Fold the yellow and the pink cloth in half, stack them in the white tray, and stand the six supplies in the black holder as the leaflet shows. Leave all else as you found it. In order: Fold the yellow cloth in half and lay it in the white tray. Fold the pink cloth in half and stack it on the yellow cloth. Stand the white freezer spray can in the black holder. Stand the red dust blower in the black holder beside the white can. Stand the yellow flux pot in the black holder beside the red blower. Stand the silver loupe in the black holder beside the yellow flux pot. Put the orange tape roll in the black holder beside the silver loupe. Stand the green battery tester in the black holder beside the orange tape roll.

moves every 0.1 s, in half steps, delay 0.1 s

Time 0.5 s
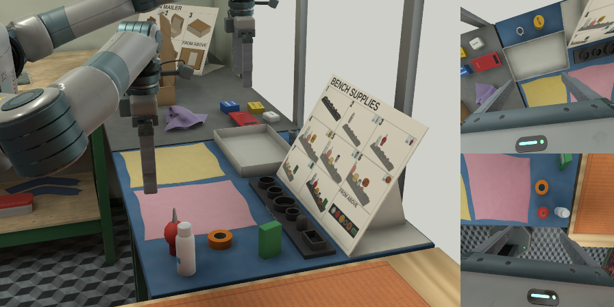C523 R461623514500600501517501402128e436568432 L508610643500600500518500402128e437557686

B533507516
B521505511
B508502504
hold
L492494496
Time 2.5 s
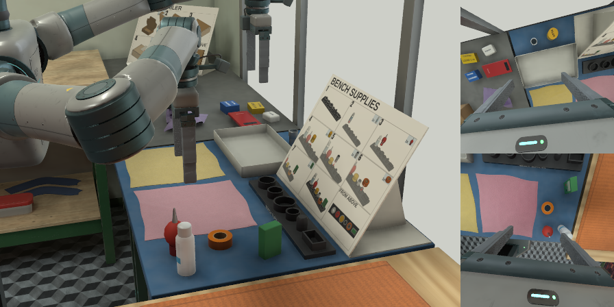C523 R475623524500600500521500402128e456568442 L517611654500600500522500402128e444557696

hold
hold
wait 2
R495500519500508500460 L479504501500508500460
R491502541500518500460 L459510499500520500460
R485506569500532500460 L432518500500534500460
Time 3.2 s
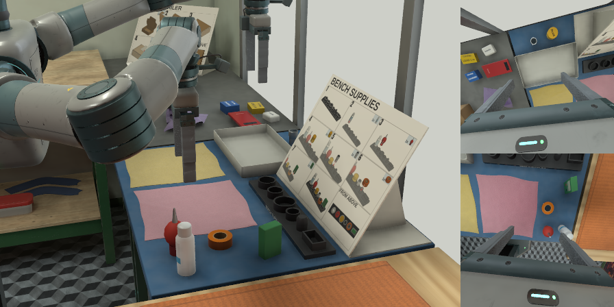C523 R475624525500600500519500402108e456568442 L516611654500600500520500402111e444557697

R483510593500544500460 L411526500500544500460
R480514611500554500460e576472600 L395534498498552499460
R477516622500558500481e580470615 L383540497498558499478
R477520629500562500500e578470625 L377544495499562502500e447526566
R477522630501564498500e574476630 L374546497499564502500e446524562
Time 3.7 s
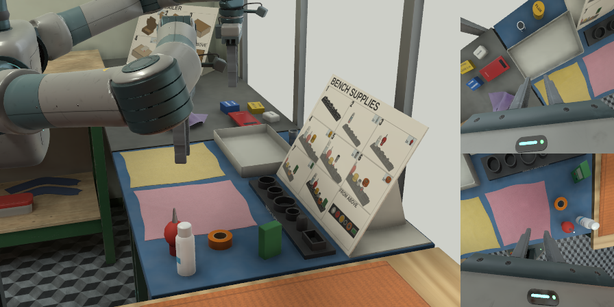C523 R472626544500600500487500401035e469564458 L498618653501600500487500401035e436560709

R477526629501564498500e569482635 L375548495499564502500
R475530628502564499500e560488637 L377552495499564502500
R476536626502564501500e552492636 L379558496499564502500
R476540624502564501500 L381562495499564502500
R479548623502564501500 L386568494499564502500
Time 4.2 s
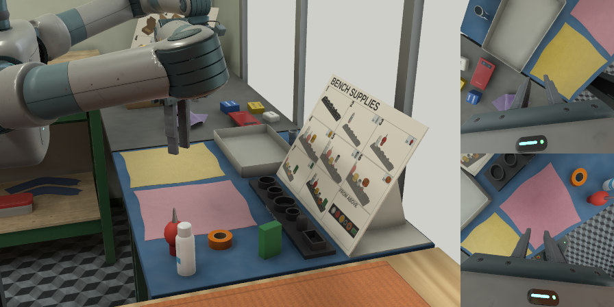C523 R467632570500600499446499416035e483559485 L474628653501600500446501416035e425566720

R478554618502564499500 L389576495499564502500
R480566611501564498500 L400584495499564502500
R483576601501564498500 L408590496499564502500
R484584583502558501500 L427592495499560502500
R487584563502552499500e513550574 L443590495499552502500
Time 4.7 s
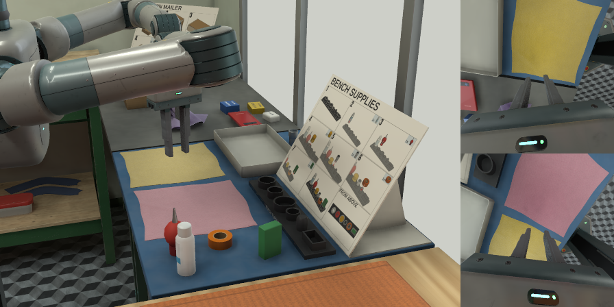C523 R464645593500600499415499447035e489563512 L454645652501600500415501447035e417576728

R491574539502542499500e508542548 L464576496500542500500
R494558521502532499500 L478558496500532500500
R496540507502522499500 L488538497500522500500
R498522501 L495522496e502510499
R498512499500506500500 L499510498500506500500
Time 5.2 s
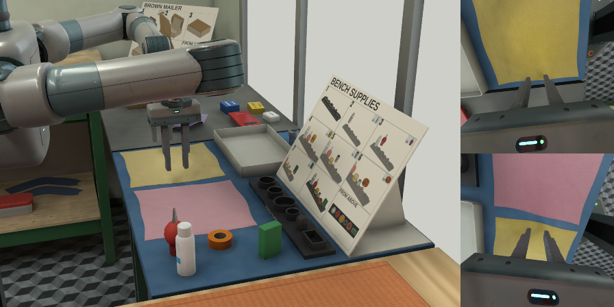C523 R463658600500600500404500470035e491571523 L448658652500600500404500471035e414585729

R499504498
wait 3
L499498498
hold
R497496497 L497496495
hold
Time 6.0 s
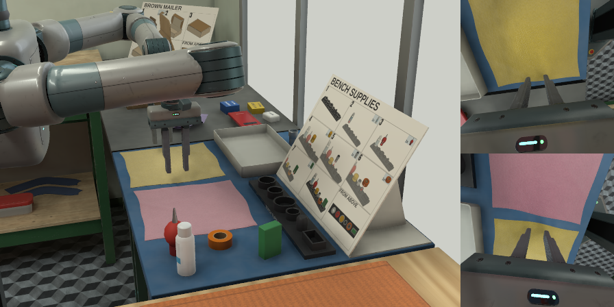C523 R463659600500600499404500472035e491572523 L448659652500600500404500472035e414585729

hold
hold
R499498498
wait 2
R499512496 L499512498
R501526496 L501524498
R501534496 L501534498
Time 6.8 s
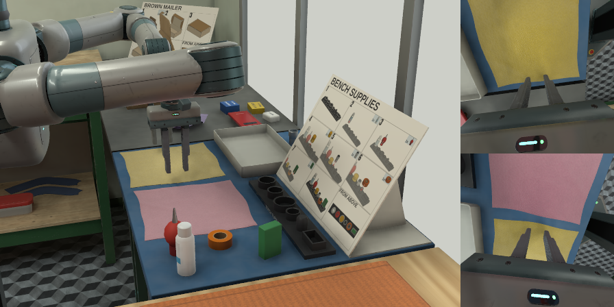C523 R462660600500600499404500472035e491572523 L447660652500600500404500472035e415585729

R501534498 L501534498
R498526499 L499526498
R498518499 L499516498
hold
hold
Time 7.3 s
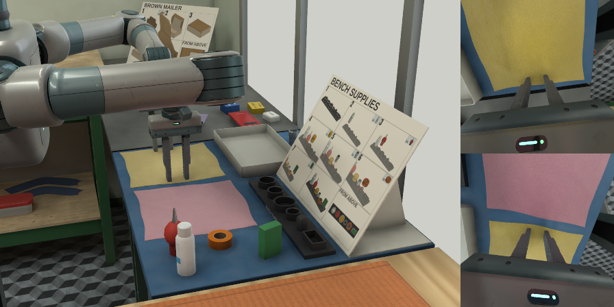C523 R463665600500600499404500472035e492576523 L448665652500600500404500472035e415589729

hold
R499502498502500501490 L499502498500500500490
R499500498502500501490 L499500498500500500490
R499500498502500501490 L499500498500500500490
R499500498500500500490 L499500498500500500490
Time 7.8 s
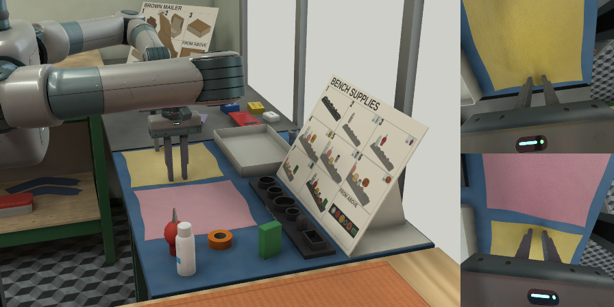C523 R463665600500600500404500472024e492576523 L448665652500600500404500472025e415589729

R499500498500500500490 L498500499500500500490
R499500498500500500492 L498500499500500500492
R499500498500500500493 L498500499500500500494
R499500498500500500495
hold
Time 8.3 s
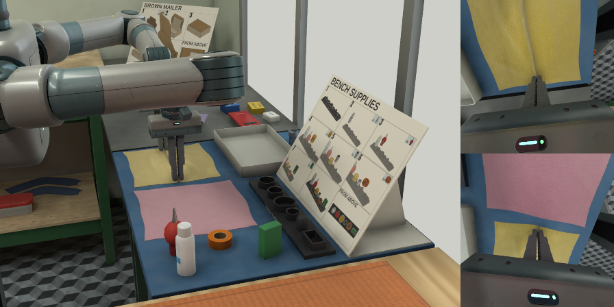C523 R463665600500600500404500472002e492576523 L448665652500600500404500472003e415589729

hold
R501488498 L499488498
R502472499 L502472499
R506444500 L504444499
R510420501 L510420501
R518396503 L518394503
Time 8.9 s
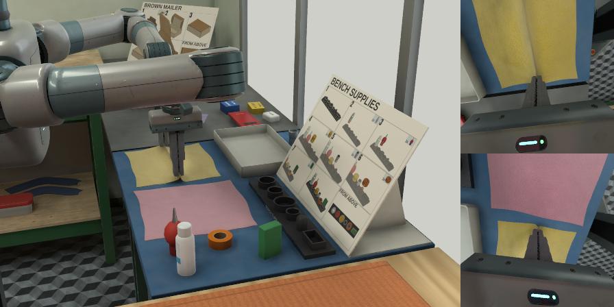C523 R463660600500600500404500472002e491574522 L448660652500600500404500472003e415587729

R530380504e488426484 L528380505e501428496
R545374510e485426486 L545374510
R563378513e485432486 L561378512
R582392518 L582392518
R600408521 L600408521
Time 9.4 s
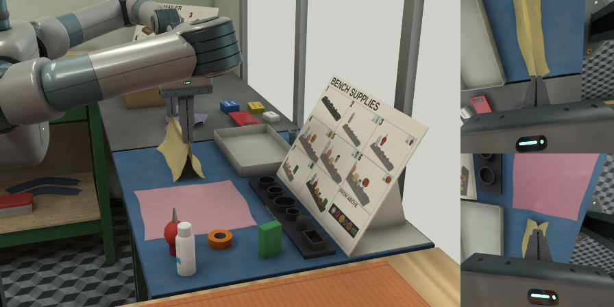C523 R472637602500600500404500472002e489560520 L457637654500600500404500472003e415574728

R615432525 L615432525
R623454527 L621452527
R622474525 L619472526
R610488522 L610486524e545496465
R590496518 L590496520e540496467
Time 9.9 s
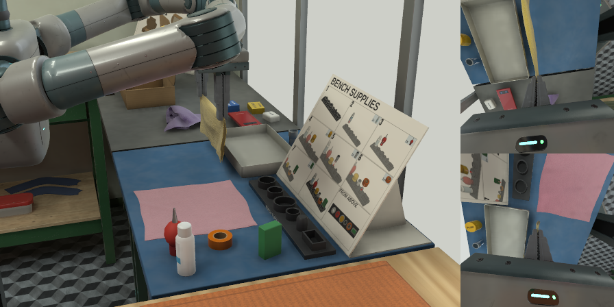C523 R495626607499600500404499472002e488557522 L480626659499600499404499472003e422568722

R569500515 L569500515
R543500510 L545500510
R526500505 L526500505
L512500501
hold
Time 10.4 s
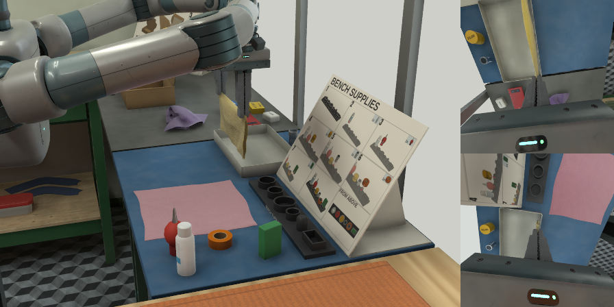C523 R507626610500600500404500472002e488559527 L491626662500600500404499472003e428568718

hold
hold
hold
hold
hold
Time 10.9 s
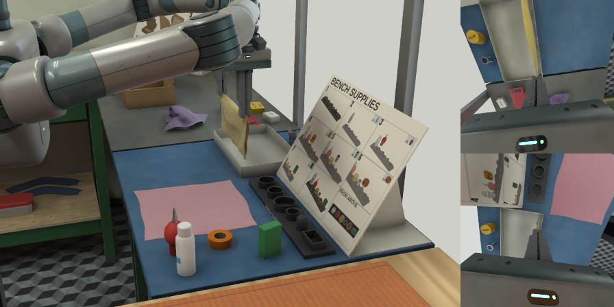C523 R507626610500600500404500472002e489559527 L492626662500600500404500472003e428568718

hold
hold
hold
hold
R502514499 L502514501
R506532500 L506530502
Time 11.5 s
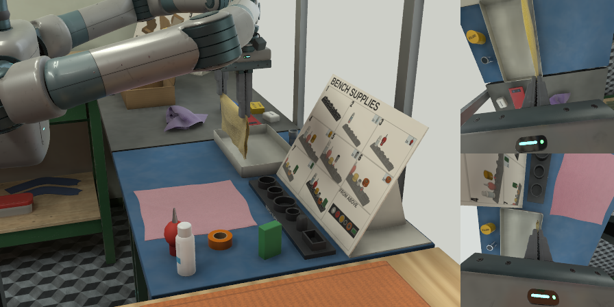C523 R507626610500600500404500472002e488559527 L492626662500600500404500472003e428568718

R516552502 L515552504
R524566504 L523564506
R533570509 L533570509
R539570511 L539570511
R546564513 L547564511
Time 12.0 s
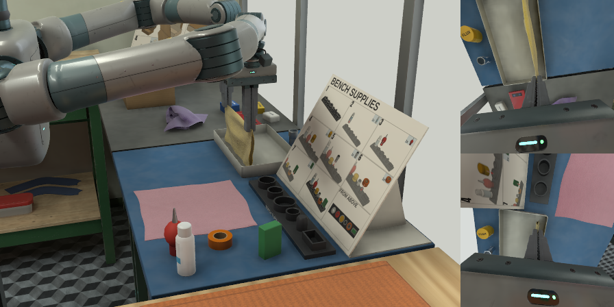C523 R511637611499600500404499472002e490565529 L496637663500600500404500472003e430573717

R553562512 L553562512
R556558513 L556558513e530528473
R556558513 L558558516
R556558515 L556558515
R554558515 L556558515
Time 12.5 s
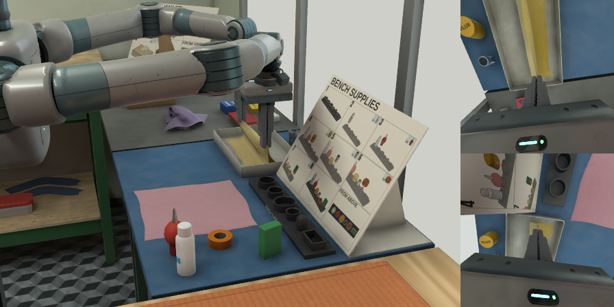C523 R522650615499600500404499472002e490574535 L507650666499600500404499472003e435580713

R552554514 L552554514
R547550511 L546550513
R539542509 L539540511
R531534507 L531532508
R526520505 L526520505
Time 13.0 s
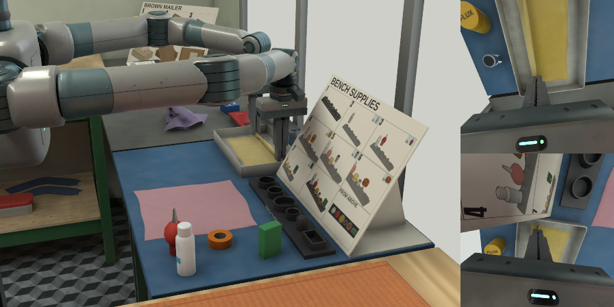C523 R532661618499600500404499472002e489582544 L517661670499600500404499472003e440586708

R522512504501500498514 L522510504501500498513
R518504503 L517504505
R516500502 L515500504
R512498503 L512498501
R508498502 L510498501
